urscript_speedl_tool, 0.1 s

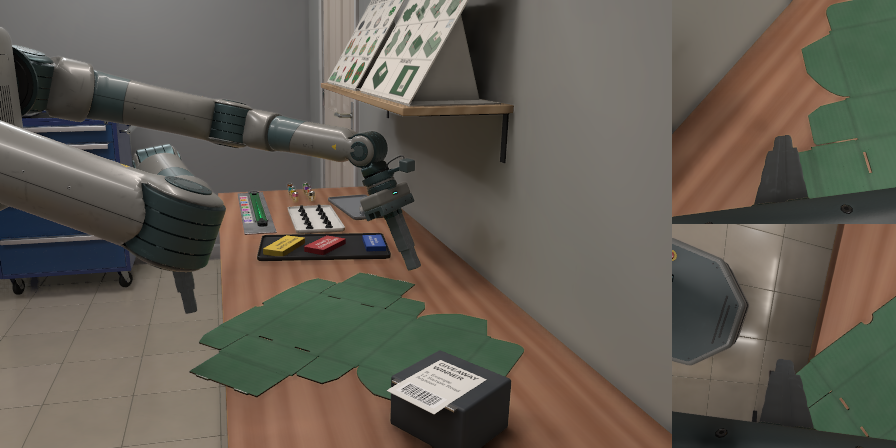R -269 448 1053, 14 99 3, 97 -14 22, 0. L 159 434 1236, 37 90 -23, -57 2 -82, 0. Base. Camera 1298, 0 27 96, 100 1 0

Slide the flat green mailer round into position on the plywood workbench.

speedl(in_tool([0.005, 0.000, -0.004, 0.00, -0.03, 0.06]), a=5) # right
rq_move(255) # right
speedl(in_tool([0.007, 0.004, -0.002, 0.00, 0.03, -0.03]), a=5) # left
rq_move(255) # left
set_base([0.000, 0.000, 0.00])
